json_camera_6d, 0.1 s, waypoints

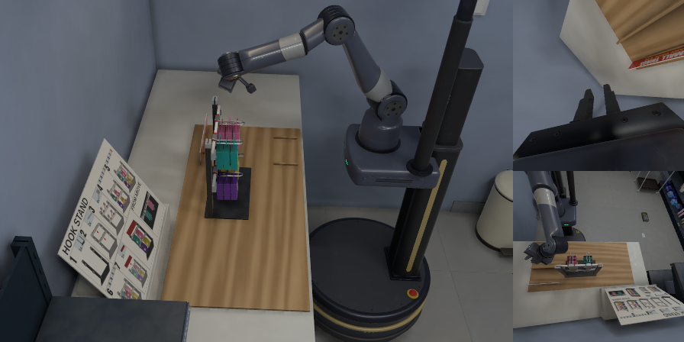R -84 -316 1866, -3 1 100, -40 91 -3, 22. Base. Camera 1277, 3 -76 -65
{"arm": {"position": [-0.084, -0.316, 1.866], "rotation": [0.915, 0.404, 0.023, -0.403, 0.915, -0.026], "gripper": 0.022}, "base": [0.000, 0.000, 0.000]}

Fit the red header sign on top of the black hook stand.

{"arm": {"position": [-0.167, -0.277, 1.925], "rotation": [0.518, 0.658, -0.546, -0.856, 0.394, -0.336], "gripper": 0.022}, "base": [0.000, 0.000, 0.000]}
